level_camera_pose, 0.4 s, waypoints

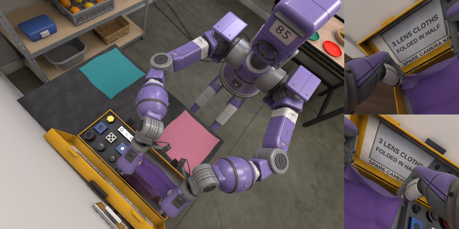R -2 743 92, 3 99 -10, -65 -6 -76, 0, tips 11 43 124, 21 46 124, 4 50 127, -12 47 122. L 127 743 -18, -10 99 1, 64 6 76, 0, tips 13 -43 124, 22 -49 125, 5 -50 125, -13 -47 122. Base. Camera 1663, 19 89 41, 98 -21 0
R499686273503599490435494424000t500500500i500500500m500500500r500500500 L532686245490599501564506576000t500500500i500500500m500500500r500500500 B500500500

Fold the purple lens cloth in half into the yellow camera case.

R504691278509600497435504424001t507531484i498482491m501487493 L536691250497600508564496576000t505468483i496520490m500509496r500499500
